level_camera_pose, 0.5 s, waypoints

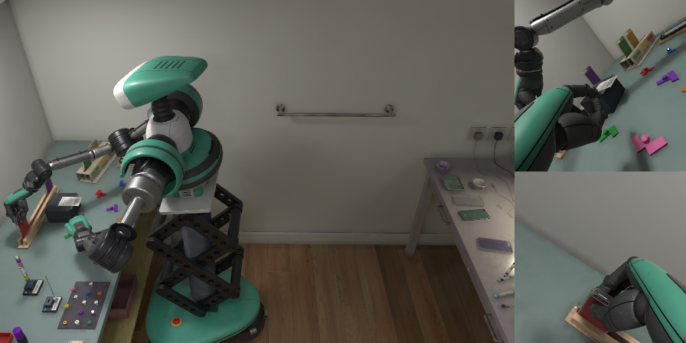R -888 1207 1248, 0 95 -31, -99 -6 -16, 0, tips 16 39 124, 21 52 126, 4 50 124, -13 48 122, -28 50 110. L -652 1248 1235, -26 87 42, 46 50 -73, 0, tips 33 -78 94, 29 -110 121, 5 -40 64, -10 -37 58, -22 -37 54. Base. Camera 1322, 0 61 79, 100 0 0
R278802562500595469401494484000t500500500i500500500m500500500r500500500l500500500 L337812559474587542546550427000t500500500i500500500m500500500r500500500l500500500 B500500500

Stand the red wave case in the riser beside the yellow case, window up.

R278796562t501516494i499489496m500498499l500499500 Lt500500501i500501500l500501501
